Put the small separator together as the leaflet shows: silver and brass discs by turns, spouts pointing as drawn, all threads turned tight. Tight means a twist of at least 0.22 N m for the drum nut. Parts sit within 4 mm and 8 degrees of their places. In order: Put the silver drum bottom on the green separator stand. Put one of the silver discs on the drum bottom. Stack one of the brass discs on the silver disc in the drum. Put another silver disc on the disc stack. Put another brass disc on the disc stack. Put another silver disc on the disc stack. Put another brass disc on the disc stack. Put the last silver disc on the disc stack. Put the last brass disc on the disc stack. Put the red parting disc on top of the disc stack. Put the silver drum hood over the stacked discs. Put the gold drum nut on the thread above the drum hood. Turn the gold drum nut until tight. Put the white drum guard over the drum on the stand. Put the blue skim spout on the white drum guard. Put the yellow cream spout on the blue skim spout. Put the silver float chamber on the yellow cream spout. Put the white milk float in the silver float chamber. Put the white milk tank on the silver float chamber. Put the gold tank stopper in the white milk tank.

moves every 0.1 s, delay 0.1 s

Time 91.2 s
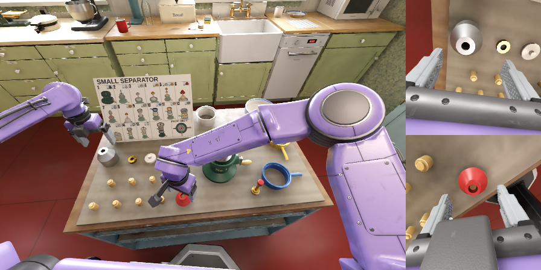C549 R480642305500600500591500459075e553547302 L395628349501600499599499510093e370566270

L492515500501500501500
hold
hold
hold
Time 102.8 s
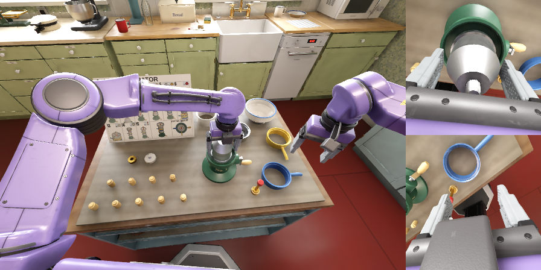C549 R578606323500600500591500459075e625548253 L515624340500600500599500510090e440547309

R470514514480512511500 L496448501500498500500e493479491
R464516516474516515500 L489441503500495500466e490474488
R460516517471519519500 L474450507500491500500e478477488
R458516517470521522500 L458469511500488500500
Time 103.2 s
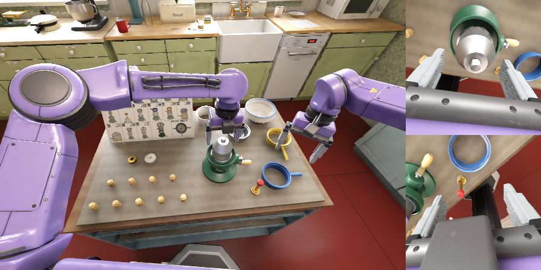C549 R570610327488597479585500447094e619545264 L514609341500600501599500513072e439542307

R456516519470521525500 L445494513500486500500
R455515520471521527500 L439514513500485500500
R455513521473521529500 L436526512500484500500
R456512522475522530500 L435531510499484500500e451510493
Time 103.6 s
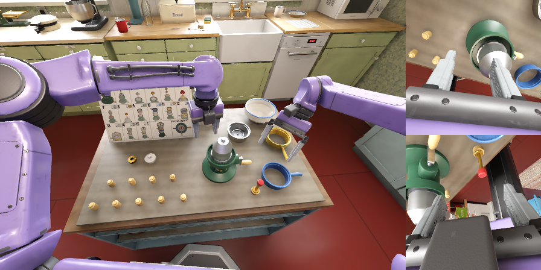C549 R556615332457579456571499430094e612550280 L497607345500600501596499528056e427538304

R456511522476522532500 L434531507499484500500e450513491
R456511522478522533500 L434531505499485501500e451514488
R457510521480522533500 L433531504500485501500e452514485
R459509520483521532500e498554507 L433530503500485501500e455514483
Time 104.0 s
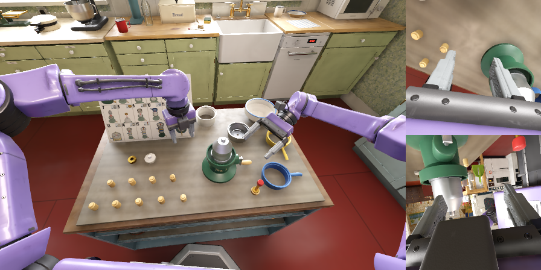C549 R542619339425547453553500415094e608563289 L476617347500600500590500544056e411542301

R458508516487518527500e499554502 L433529502500485500500e455515480
R456509510490514522500e498552499 L432528501500484500500e457517478
R451508500494509514500e498545497 L432529501500484500500e459518477
R448507491497505508500e497537496 L432529501500485500500e462520476
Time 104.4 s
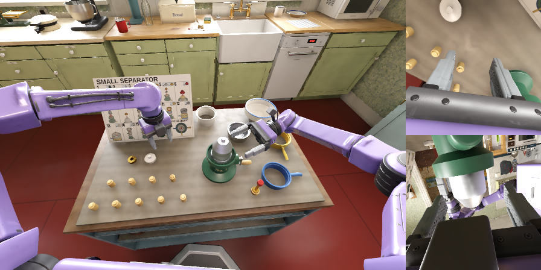C549 R528622344409517463537500407094e606579291 L455626348500600501581499558056e396546295

R456505488e498526496 L433530501500485500500e465521476
R468503489 L434532501500485501500e468522476
R480502493 L436534501500486501500
R488501495 L440537501500489501500
